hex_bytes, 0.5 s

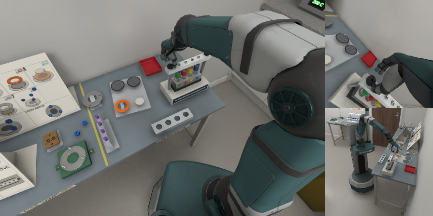R 34 451 520, 12 99 5, -45 1 89, 38, tips 9 18 124, 24 71 125, 6 71 125. Base. Camera 1462, 0 85 53, 100 0 0

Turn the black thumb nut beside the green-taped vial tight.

89E65E7EB7EE7F07E7A698048138028008008008008008007FF800806
